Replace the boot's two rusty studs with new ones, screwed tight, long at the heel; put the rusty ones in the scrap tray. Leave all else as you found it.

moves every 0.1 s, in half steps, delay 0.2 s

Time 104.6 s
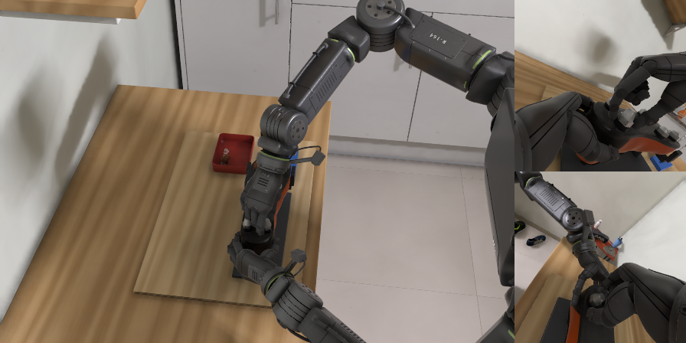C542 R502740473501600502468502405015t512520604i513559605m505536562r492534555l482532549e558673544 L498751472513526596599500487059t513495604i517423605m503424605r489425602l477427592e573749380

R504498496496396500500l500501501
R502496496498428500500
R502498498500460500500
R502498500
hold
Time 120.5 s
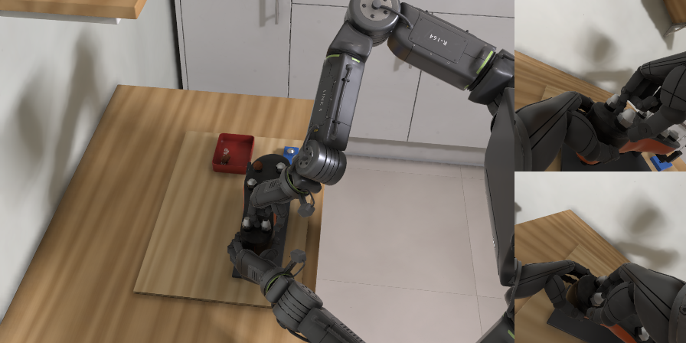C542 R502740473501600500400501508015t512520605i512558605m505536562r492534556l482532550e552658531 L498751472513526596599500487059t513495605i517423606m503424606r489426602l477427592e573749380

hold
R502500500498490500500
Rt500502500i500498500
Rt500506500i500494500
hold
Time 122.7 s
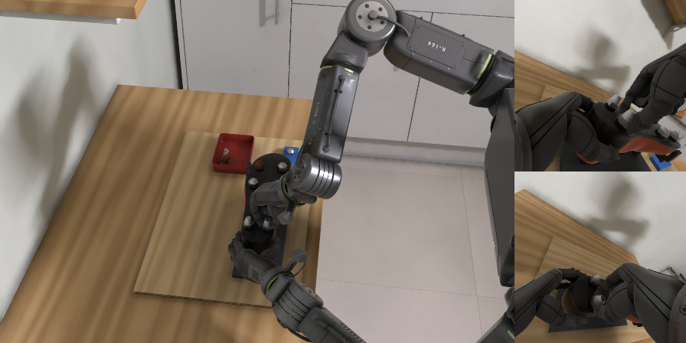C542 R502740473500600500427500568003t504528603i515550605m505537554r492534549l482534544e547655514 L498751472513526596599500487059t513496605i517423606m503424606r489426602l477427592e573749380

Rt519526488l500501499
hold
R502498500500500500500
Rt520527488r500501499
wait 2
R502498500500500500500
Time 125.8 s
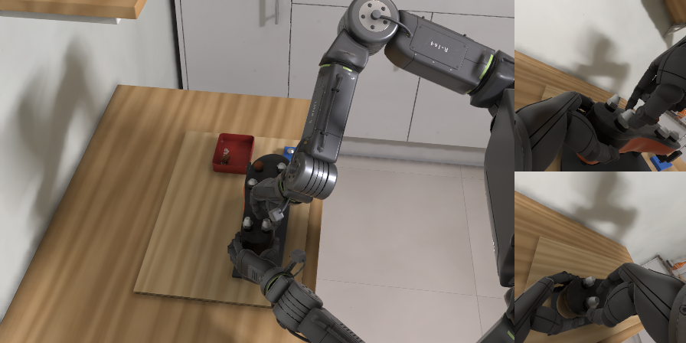C542 R502735474500600500431500573016t512519604i513559606m505536562r492534553l482533549e548651514 L498751472513526596599500487059t513496605i517423606m503424606r489426602l477427592e573749380

R496480560500536500500e514476507
R493492570500542500500r500500501e510482504
R493498576500544500500e510480498
R493498580500544500500e510484502
R495498582500544500500e506496510
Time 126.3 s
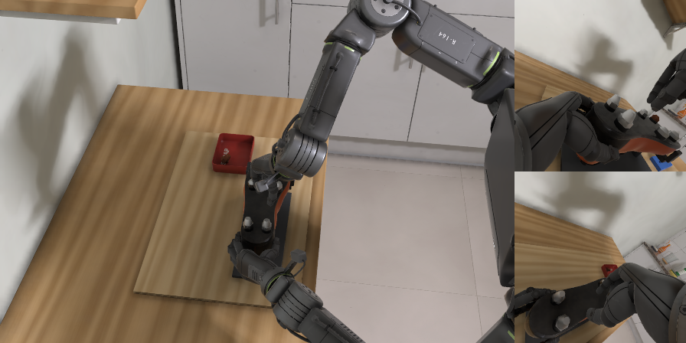C542 R500730487500600500452500587016t512519604i513559606m505536562r492534555l482533550e552644516 L498751472513526596599500487059t512496605i517423606m503424606r489426602l477427592e573749380

R495498580500544500500e503506520
R493498580500544500500e501514524
R493500582502544500500e499518524
R495500576502544500500e499518522
R497500566502542500500e495518516
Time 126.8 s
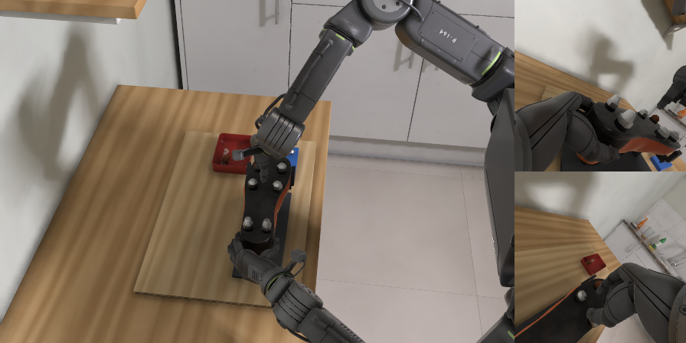C542 R498730504500600499483501599016t512519604i513559606m505536562r492534555l482533550e553645520 L498751472513526596599500487059t512496605i517423606m503424606r489426602l477427592e573749380

R496504550500536500500e494518508
R498514540500526500500
R499524534
R499532522500506500500
R500532512
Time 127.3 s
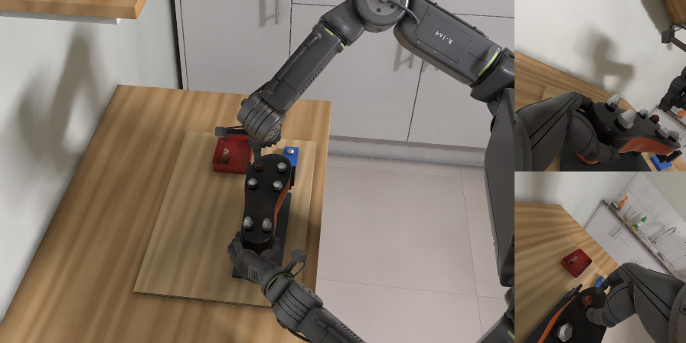C542 R497733516500600499507501600016t512519604i513559606m505536562r492534555l482533550e553648523 L498751472513526596599500487059t512496605i517423606m503424606r489426602l477427592e573749380

R502522504
hold
hold
hold
R504502496502500500500
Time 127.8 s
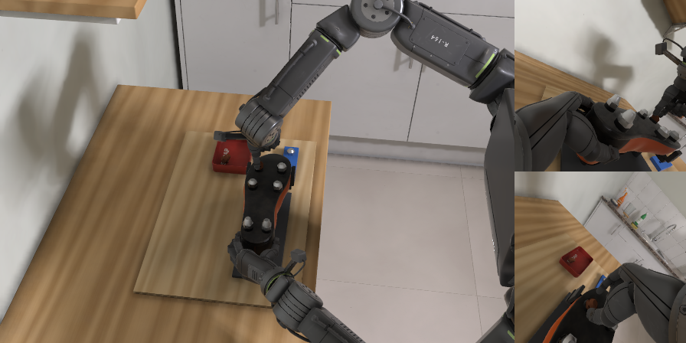C542 R497737518500600499508501600016t512519604i513559606m505536562r492534555l482533550e551651524 L498751472513526596599500487059t512496605i517423606m503424606r489426602l477427592e573749380

R504508494
R504512494
R504514498
R504510500
R502508500
hold
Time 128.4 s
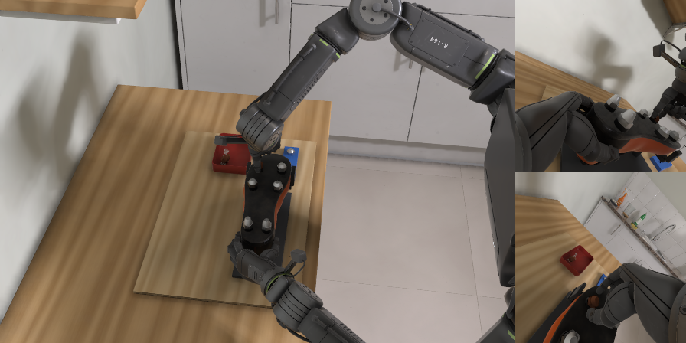C542 R498739517500600500508500600016t512519604i513559606m505536562r492534555l482533550e551653523 L498751472513526596599500487059t512496605i517423606m503424606r489426602l477427592e573749380

hold
hold
Rt500503500i499497500
Rt501505500i500494500
Ri500494500
Rt500504500i500493500
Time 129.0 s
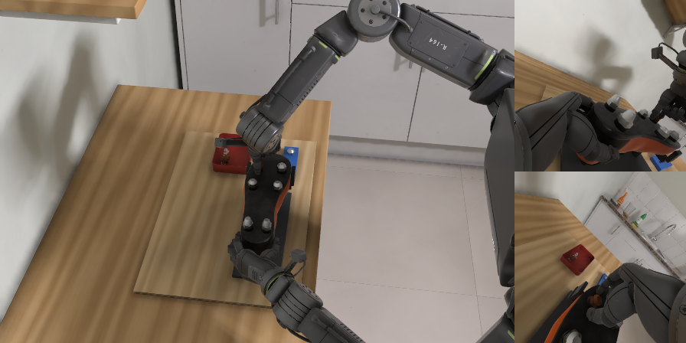C542 R498740517500600500508500600012t512522604i513557606m505536562r492534555l482533550e550653523 L498751472513526596599500487059t512496605i517423606m503424606r489426602l477427592e573749380

Rt500504500
Rt500504500i500499499
Rt500504499i501492498
Rt501515495i503481493m500500498r500500499l500500499
Rt503525489i506471487m500500497r500500498l500500498
Rt503528487i506470484
R504498500500496502500i506470484m500500497r500500498l501500498
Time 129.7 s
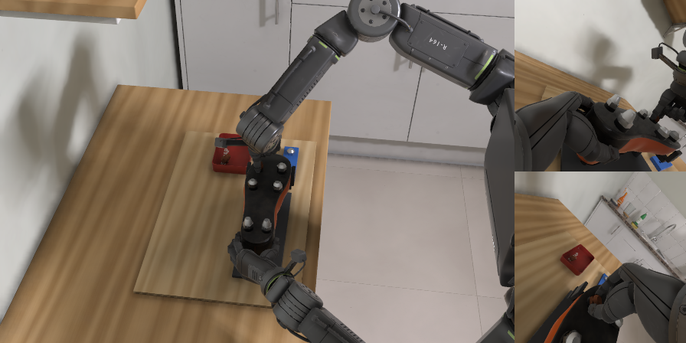C542 R498740517500600500508500600005t513527604i513551606m505536561r492534554l482533549e550653523 L498751472513526596599500487059t512496605i517423606m503424605r489426602l477427592e573749380

R504498500500476502500r500500498l501500498
R502498500500452500500m500500497r500500498e514480513
R502498500500430500500r500500498l500500498
R502498498500416500500e530486547
R504498498500410500500m500500497r500500498l500500498e539508578
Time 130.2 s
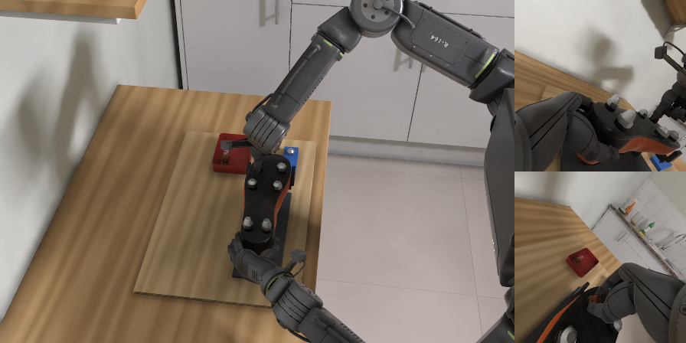C542 R498740517500600500485500599004t516527604i513551606m505537557r492534551l482533546e553650525 L498751472513526596599500487059t513496605i517423606m503424605r489426602l477427592e573749380

R502498498500412500500t496527488r500500498e544528592
R500498498500438502500
R500498498t492526488m500501498r500501498l500501499
hold
hold
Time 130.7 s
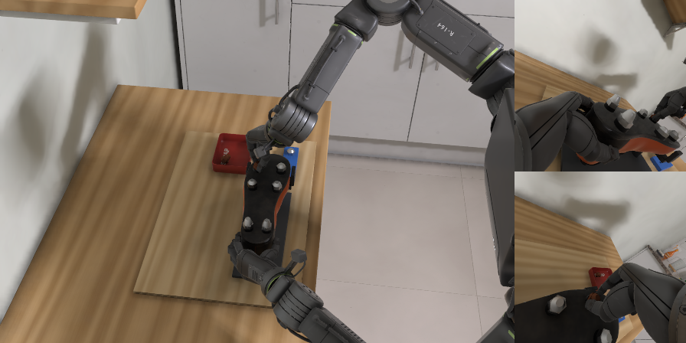C542 R498740517500600501437499578004t519528604i513551606m506537554r492534548l482534544e560652539 L498751472512526596599500487059t512496605i517423606m503424605r489426602l477427592e573749380

hold
R504498500498476500500t502525489i505471485r499501499l500501499e517516531
R504498500498450498500t505523491i505473487e534536559
R504500500498414498500t506519493i503477490e560564593
R504500500498388498500t506517494i503479491r500501500e580584603
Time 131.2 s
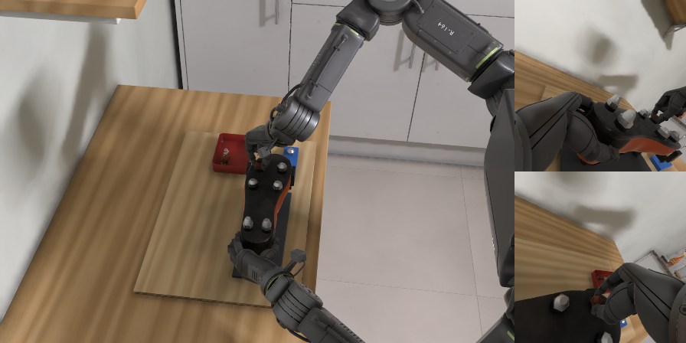C542 R497740517500600500428500569005t508527604i514551606m506538553r491535547l482535543e562655543 L498751472513526596599500487059t512496605i517423606m503424605r489426602l477427592e573749380

R504498502498370500500t506518494e590588598
R504498502500364502500e579574573
R504498504500372502500
R504500502498382502500
R502498502498390502500
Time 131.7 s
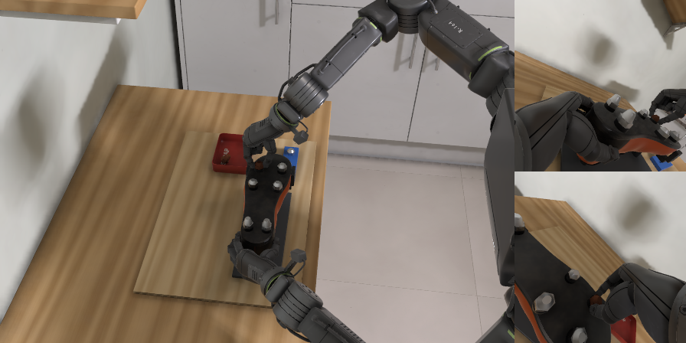C542 R498740517502600501403502477006t512527604i513551606m506538553r491536547l482535543e578669561 L498751472513526596599500487059t512496605i517423606m503424605r489426602l477427592e573749380

R500498502498392502500
R500498502498390502500
R502498500496380502500e459548476
R502498498496374502500
R502498496496384500500
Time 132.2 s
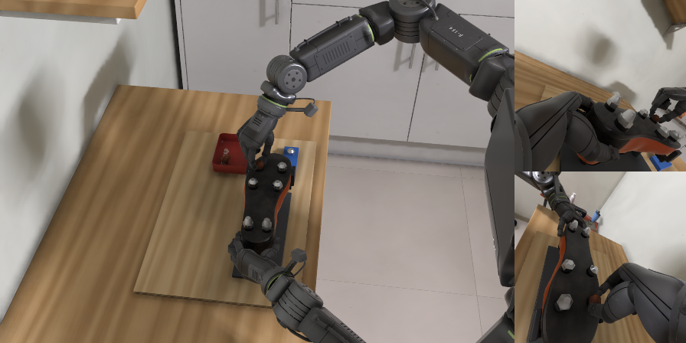C542 R498740518501600502443502418005t514527604i513552606m506538553r491536547l482535543e576677560 L498751473513526596599500487059t513496605i517423606m503424606r489426602l477427592e573749380

R502498496496406500500t500515495i503482494
R502498496496442500500t500506498i501493498
R502498496498472500500t500499500i500501500
Ri500501500
Rt500499500i500502500
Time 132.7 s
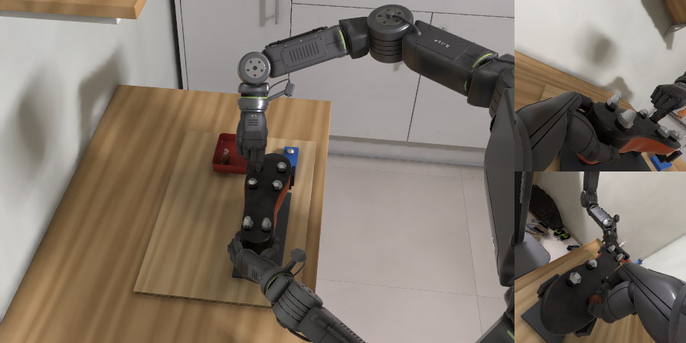C542 R498740517500600500501500400007t514525604i513552606m506538553r491536547l482535543e566682553 L498751472513526596599500487059t513496605i517423606m503424605r489426602l477427592e573749380

Rt500498500i500502500
Rt500495500i500506500m500500501r500500501l500500501
Rt499494500m500499504r500498503l500498502
Rt499497500i500503499m500500505r500499503l501497503
Rm500500505r500499505l500499503
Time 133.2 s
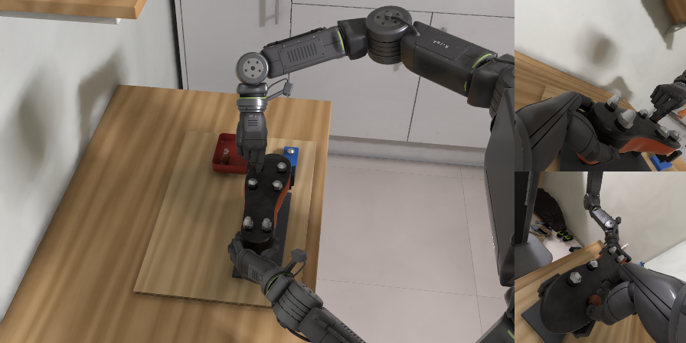C542 R498740517500600500502500400016t514520605i513559606m506537555r492535549l481534544e566682552 L498751472513526596599500487059t513496605i517423606m503424605r489426602l477427592e573749380

Rm500500505l500500502
Rm500500504r500500503l500500502
Rt499500500m500499503
Rm500500502r500500502 Lt500469495i500515500r502505500
Rl501500501
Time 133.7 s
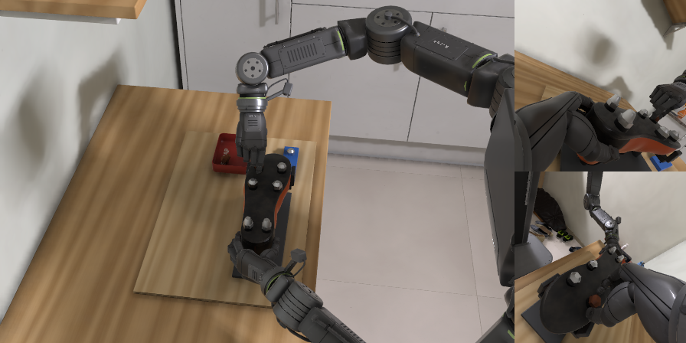C542 R498740517500600500502500400016t513519605i513559605m506537562r492535555l482533548e566682552 L498751472513526596599500487059t512496605i517423606m503424605r490426602l477427592e573749380

Rl501500501
R504500500500502500500r500499501l500500501
R504500500500520500500l500500502e510492510
R502500500502544500500
R502498500502580500500
R502498500502608500500e560470544
R504498498500620502500
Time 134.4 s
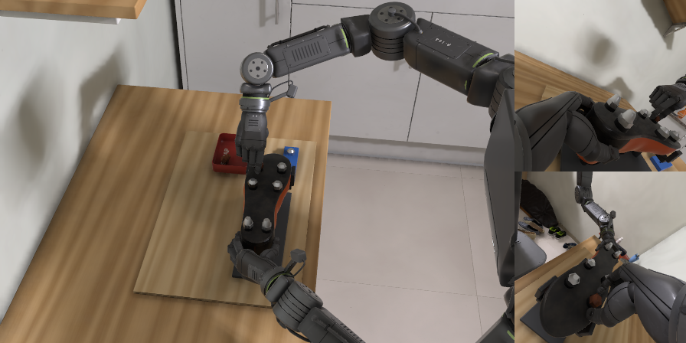C542 R498740517501600501480501402016t513519605i513559605m506537562r492534555l482533550e570680556 L498751472513526596599500487059t512496605i518423606m503424605r490426602l477427592e573750380

R504496498500620502500
R504498496498612502500
R502496494498606502500e516472507
R502498494498602502500e506508504
R500496496500612502500
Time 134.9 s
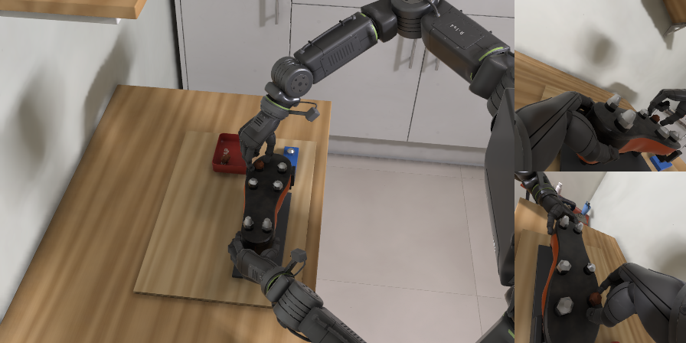C542 R498740518502600501413502452016t513519605i513559605m506537562r492534555l482533550e579671562 L498751472513526596599500487059t512496605i518423606m503424605r490426602l477427592e573749380

R498496500500624504500
R496496500502634504500
R498496500502638504500e426492447
R500498498502640502500e409464424
R502498498502640500500e400432398 Lt502469495r500505500
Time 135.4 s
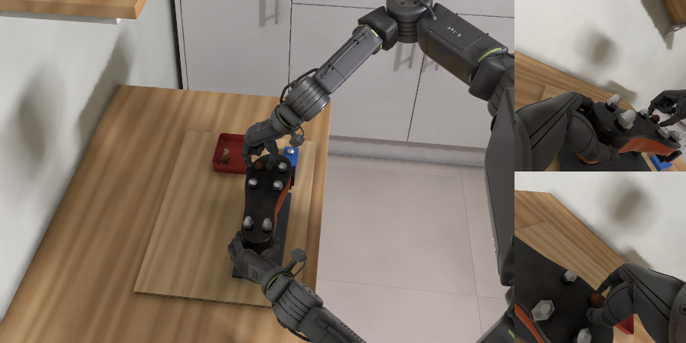C542 R498740517501600499408502539016t513519605i513559605m506537562r492534555l482533550e573674558 L498751472513526596599500487059t512496605i518423606m503424605r490426602l477427592e573749380

R502498498504640498500e399408370
R502496502504638498500t500501500e408408352
R500492502506624500500t500502500i500499500e430428361
R500490502504600500500t501507499i501494499m500500499r500500499l500500499e451454386
R500492500502566500500t500503500i500498500m499500500r500501500l501500500e469478425
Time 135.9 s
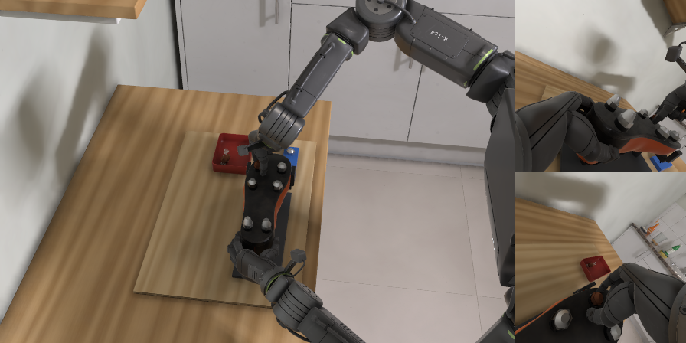C542 R498741517500600499492501600014t513521604i513558605m506537562r492534555l482533550e554658533 L498751472513526596599500487059t513496605i517423606m503424605r490426602l477427592e573749380

Rt500504500i500497500r500500501e486488459
R502498500500488500500t499503501i499498501m500500501r500500501
R504498500500446500500t500503500
R504498500500408500500t500501500i500498500
R504500500500382500500t501508498i501494498m500500499r500500499l500500499e547498582
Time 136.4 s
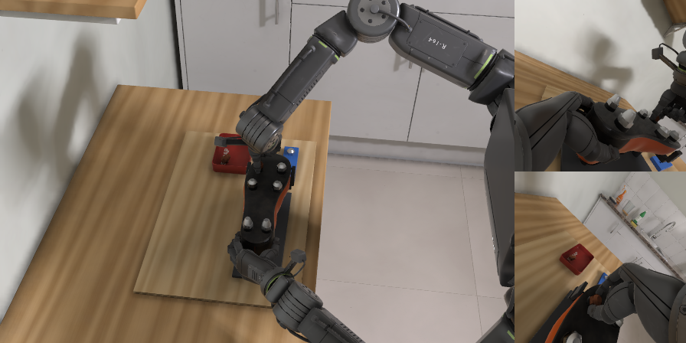C542 R498740517500600499501501600008t513525605i513554606m505537562r492534556l483533550e551653525 L498751472513526596599500487059t513496605i517423606m503424605r490426602l477427592e573749380

R504500500500368500500t501515495i502488495m500500497r500500497l500500498e565532621
R504498498498362500500t501520492i503483493e582566643
R502498500498360502500t500519493m500500497l500500498e594588640
R502496500500360502500i503482494m500500497r500500498l501500498e599598622
R502496502500362504500r500500498
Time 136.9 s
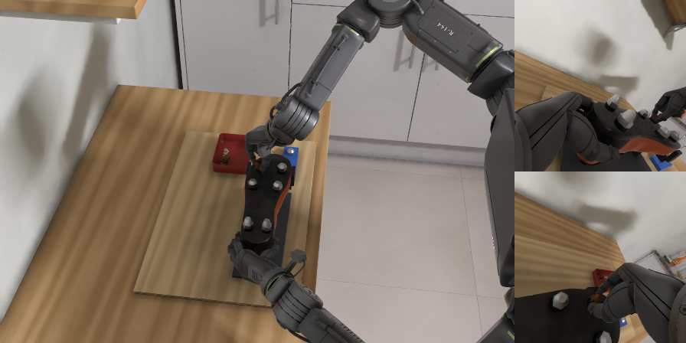C542 R498741517502600499414502550005t514528604i513553605m505537559r492534553l482533548e565659549 L498751472513526596599500487059t513496605i517423606m503424605r490426602l477427592e573749380

R504498502500364502500m500500497r500500498l500500498
R502498502498372502500t502517494i503482493r500500498l500500498
R500496502498382504500e521524517
R498496504498392504500m500500498r500500498l500500498e510550512
R500496504498390504500
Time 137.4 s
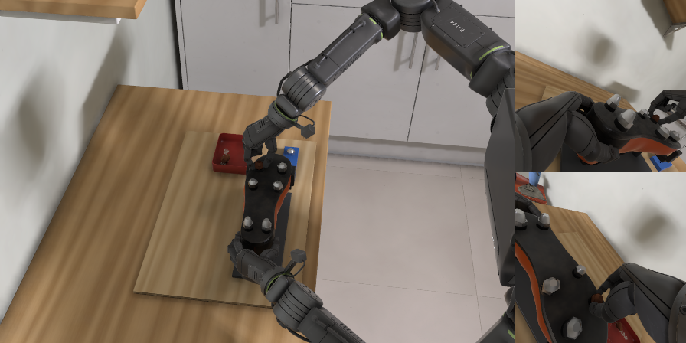C542 R498740517502600501409502458005t513528604i513553605m506537556r492533550l482533545e579668561 L498751472513526596599500487059t513496605i517423606m503424605r490426602l477427592e573749380

R500498502498382502500
R500498498496372500500m500501498r500501498l500501499
R500496496496364500500e424542447
R502496496494370500500
R502496496496384500500t500515494i503483494e419514429
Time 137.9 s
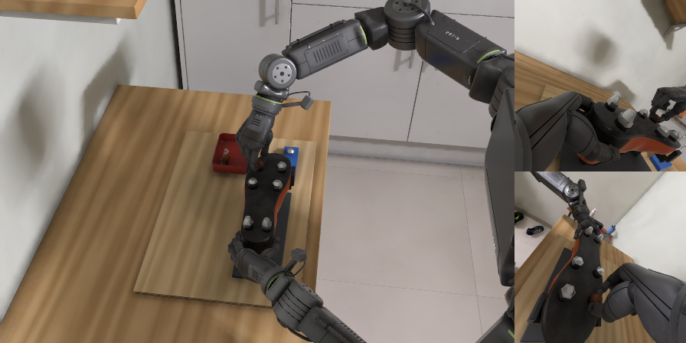C542 R498740518501600502467502406005t514528604i513553605m506538553r492534548l482534543e572680558 L498751473513526596599500487059t513496605i517423606m503424605r490426602l477427592e573749380

R504496496496418500500t500507498i501492498e436500441
Rt501500500i500501500
R502496498500502500500t501500500
R502498500502538500500t500499500i500502500
R502498500502576500500t500499500i500502500e550486548
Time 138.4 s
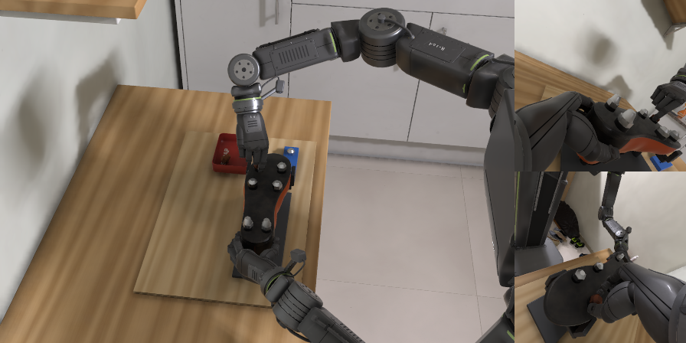C542 R498740517500600500520500402008t515525605i513555605m506538553r492534548l482534543e562681549 L498751472513526596599500487059t513496605i517423606m503424605r490426602l477427592e573749380

R504498500500608500500t500497500i500504500
R504498498500628500500e574466557
R504498498500634502500t499496500i500502500m500499504r500499502l500500502
R502496496498626502500m500500505r500499505l500499503e545436524
R502496496498612504500t499498500m500500505
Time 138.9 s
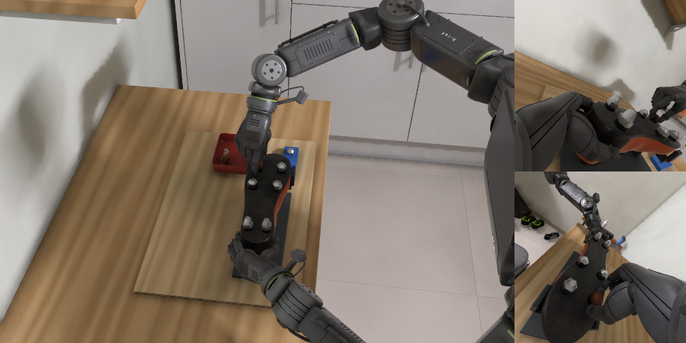C542 R498741518502600503439503421014t514522605i513559605m506537555r492534549l482534544e575675560 L498751472513526596599500487059t513496605i517423606m503424605r490426602l477427592e573749380

R504496494498602502500m500500505l500499504e510450498
R504498494498602502500t499499500m500499503r500500502e506492502
R502498496498610502500m500499503r500500502l500500503e496524502
R498496500500622504500m500500502
R496494502502632504500r500501502
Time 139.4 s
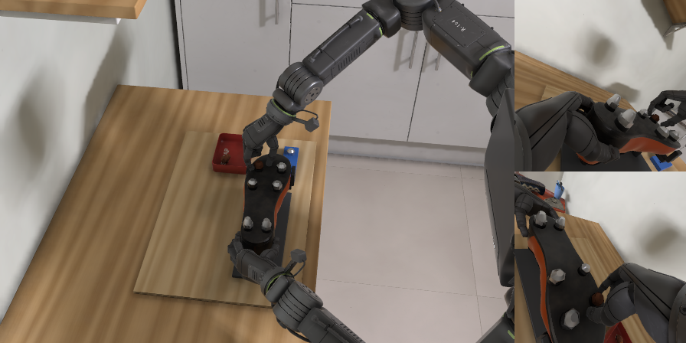C542 R499741517503600500402503480015t513520605i513559605m506537560r492533553l482533549e579668561 L498751472513526596599500487059t513496605i517423606m503424605r490426602l477427592e573749380

R496494500502638504500e428500449
R498496498502640502500e413476426
R500498496502640500500e404452402
R502498498504640500500e403430376
R502496500504630500500e415428368
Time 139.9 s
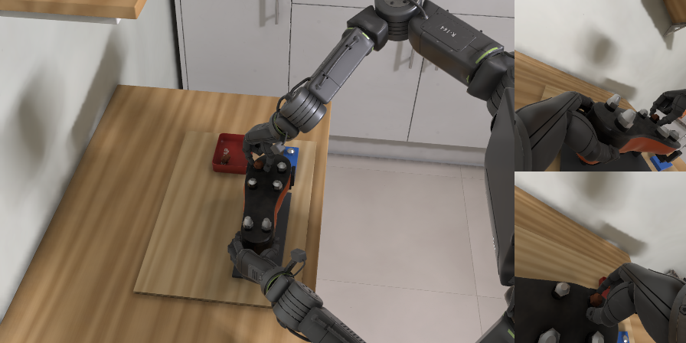C542 R498741517501600498430502572015t513520605i513559605m506537562r492534555l482533550e565667550 L498751472513526596599500487059t513496605i517423606m503424605r490426602l477427592e573749380

R500492500504610500500e435440379
R500492500502580500500e458462410
R502494500502546500500m500500501e476482445
R502496500
hold
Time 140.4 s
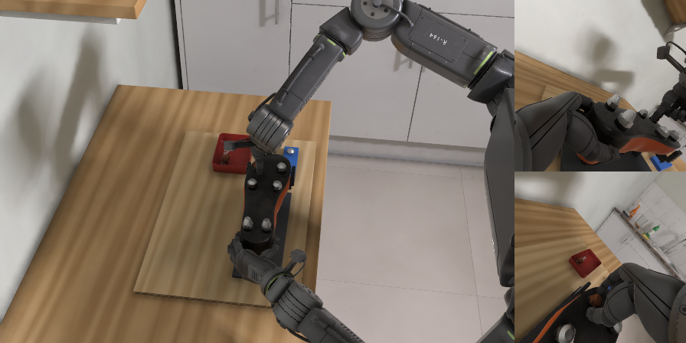C542 R498740517499600500497500600015t513520605i513559605m506537562r492534555l482533550e552655529 L498751472513526596599500487059t513496605i517423606m503424605r490426602l477427592e573749380

hold
R502498498500506498500t500502500i500499500
R502498498500510498500t500505500i500496500e493500486
Lt500469495m501510499r500504500
R502500500500498500500t500505500i500496500e497488484
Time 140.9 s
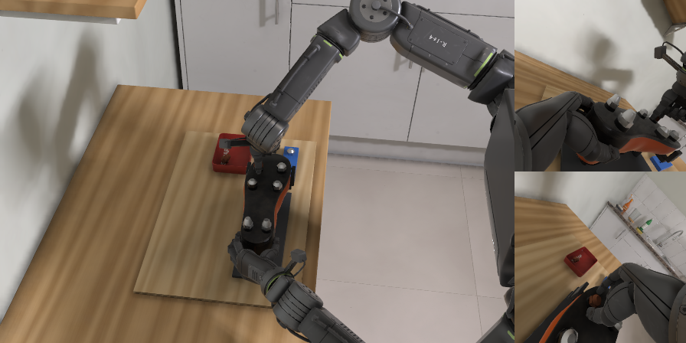C542 R498740517500600500502500600013t513522605i513558605m506537562r492534555l482533550e551655527 L498751472513526596599500487059t513496605i517423606m503424605r490426602l477427592e573749380

R502500500500470500500i500496500e506482498
R502498500500438500500t500504499i500496499
R502498500500404500500t501510497i502491497m500500498r500500498l501500499e536482553
R504498500498380498500t501517494i503484494m500500497l501500498e554514598
R504500498498366500500t501518493i503484494r500500497e573548631
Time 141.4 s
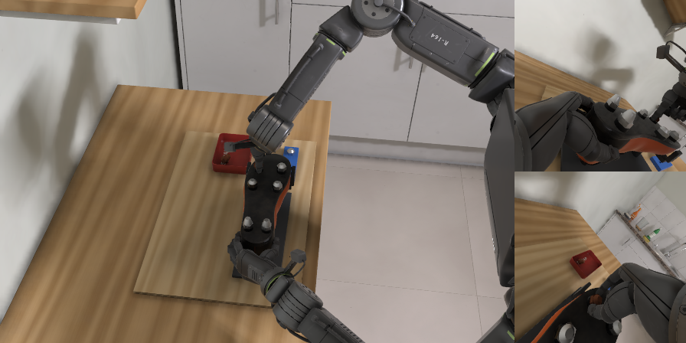C542 R497740517501600500474500596007t513526604i513553605m506537562r492534555l482533549e554651529 L498751472513526596599500487059t513496605i517423606m504424605r489426602l477427592e573749380

R504498498498362500500t500518493i502483494m500500497l501500498e588578642
R502498500498360502500r499500498l500500498e597594630
R502496502500362504500t501516494m500500497r499500498e596590606
R502496504500366504500r500500498l500500498e581570575
R502498504498372502500
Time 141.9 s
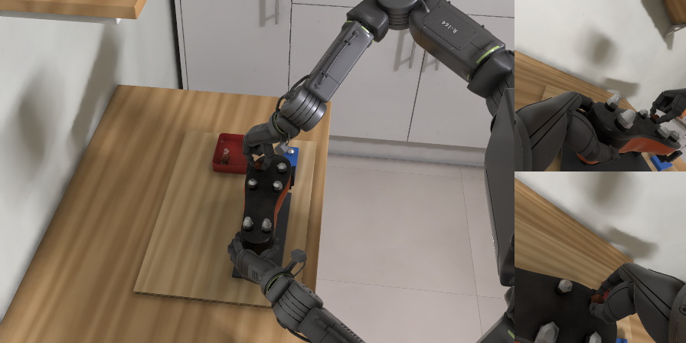C542 R498740517502600500404502528005t512528604i513553605m506537558r492534551l482533546e572665556 L498751472513526596599500487059t512496605i517423606m504424605r489426602l477427592e573749380

R502498502498380502500m500500498r500500498l500501498
R500496502498388504500e514534513
R498498502498390504500
R500498502498382502500m500500498r500501498l500501499
R500498500496370500500
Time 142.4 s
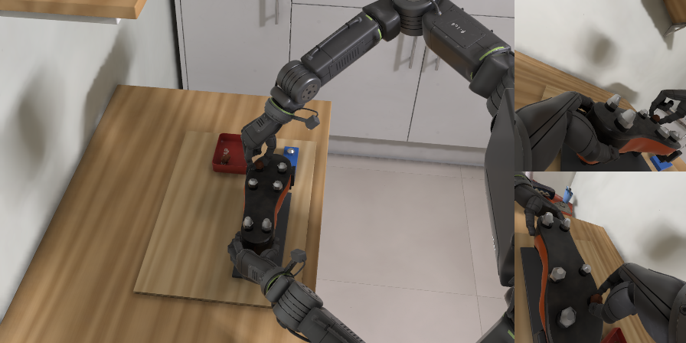C542 R498740517501600502418502443005t514527604i513553605m506537555r492534549l482534544e579673562 L498751472513526596599500487059t512496605i517423606m504424605r489426602l477427592e573749380

R502498498496362500500
R502496496494364500500
R502496496496386500500
R502498494496410498500e431500435
R504498496498436498500t500510497i502489496r500501500e440466442 Le498502502
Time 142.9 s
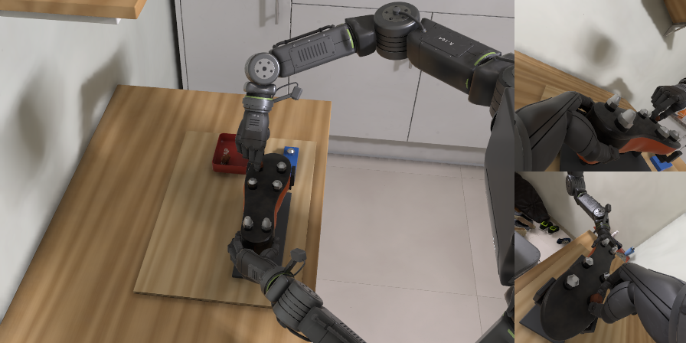C542 R498740518499600501499501400005t514528604i513553605m506537553r492535548l482535543e567683553 L498751473513526596599500487059t513496605i517423606m504424605r489426602l477427592e573749380

R502496498500462500500t500502500i500498500r500501500
R502496500502494500500t501500500i500502500r500499500
R502498500502528500500t500500499i500502500r500499500
R504498500502562500500t500499500i500502500e537480537
R504498500500596500500t500498500i500503500
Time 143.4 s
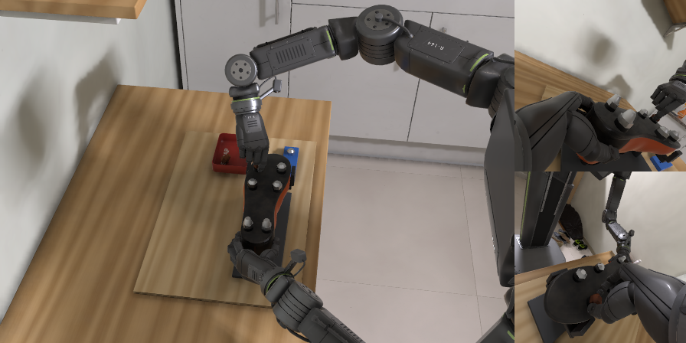C542 R497740517499600500522500402008t514525604i513555605m506537553r492535548l482535543e561678548 L498751472513526596599500487059t513496605i517423606m504424605r489426602l477427592e573749380

R504496498500622500500t500497500i500503500
R504498498500636500500t500497500m500500502r500500501l500500501
R502496498498632502500t499497500m500500505r500500503
R502496496498612504500l501498503
R500496494498594504500t499498500i500501500m499500505l501499504
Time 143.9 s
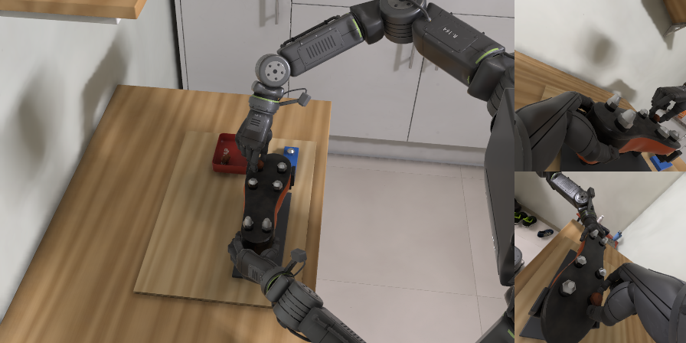C542 R498740518501600503441503419013t514522604i513558605m506537555r492534549l482535544e575670559 L498751472513526596599500487059t512496605i517423606m504424605r489426602l477427592e573749380

R502496494498582502500m499500504r500499504l500500503e489418470
R504496496498580500500m500500502l500500503e489444476 Lt502469495
R504498496498580500500m500500502r500500504e496494496
R500498498500584502500r500500502e498534510
R498498500500594502500l500500501e492560512
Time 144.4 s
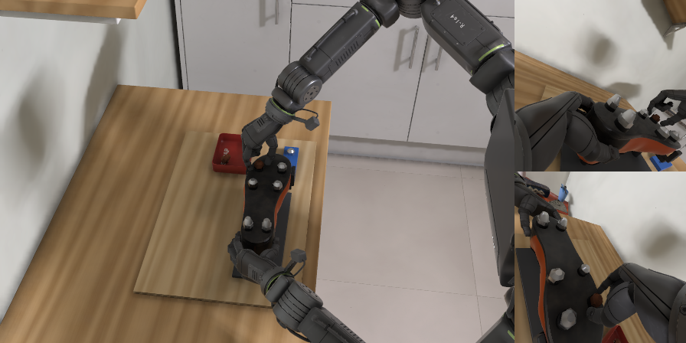C542 R498740517502600501403502477015t513520604i513559605m505537561r492534554l482533549e576658556 L498751472513526596599500487059t513496605i517423606m504424606r489426602l477427592e573749380

R498496502500612502500m500500501e474558497
R500496502500628502500
R500496500502636502500e424512441
R500498496502638502500e410474410
R502498496502640500500e408448388
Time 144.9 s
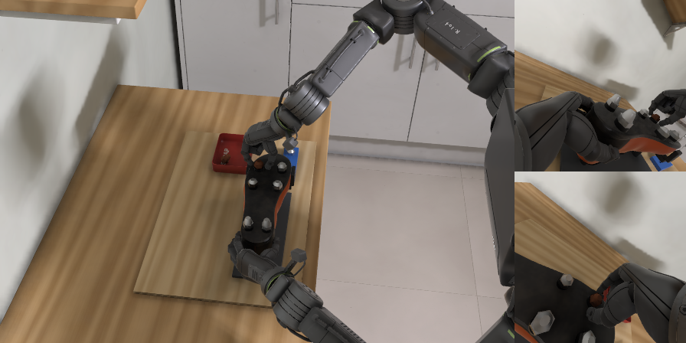C542 R498740518501600499414502552015t513520604i513559605m505537562r492534555l482533550e569667554 L498751472513526596599500487059t513496605i517423606m504424606r489426602l477427592e573749380

R502496498504630500500i500499500e417442379
R502494498504610500500t500504499i500496499e435450385
R502494498502580500500t500501500i500499500e456460408
Rt500503501i500497501
R502496500500506500500i500498501e491482474
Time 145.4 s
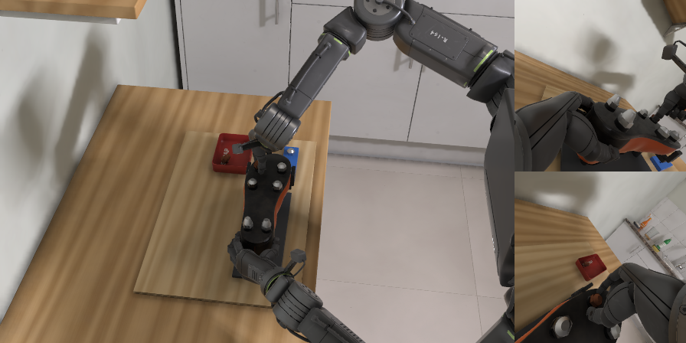C542 R498740517500600500486500599012t513522604i513557605m505537562r492534555l482533550e554657532 L498751472513526596599500487059t513496605i517423606m504424606r489426602l477427592e573749380

R502498500500470498500t500503500i500496500e506484500
R502498502500434498500t500501499
R502498500500400500500t500508498i501491498m500500499e542490560
R504500500500376500500t501514496i502485495m500500497r500500498l500500498e562522601
R504500498498366500500t501519494i503481493e581560629
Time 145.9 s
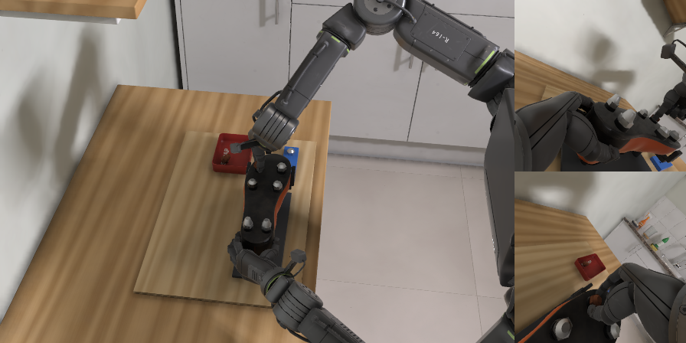C542 R497740517501600500462501592008t513524604i513553605m505537562r492534555l482533550e556652533 L498751472513526596599500487059t513496605i517423606m504424606r489426602l477427592e573749380

R504500498498362500500m500500497r500500497l501500498e595584634
R502498500498362502500m500500497l501501498e597590616
R502498502500364504500r500500498e587576586
R504498502500370504500m500500497r500500498l500500498
R504498502498378502500r500500498l500500498
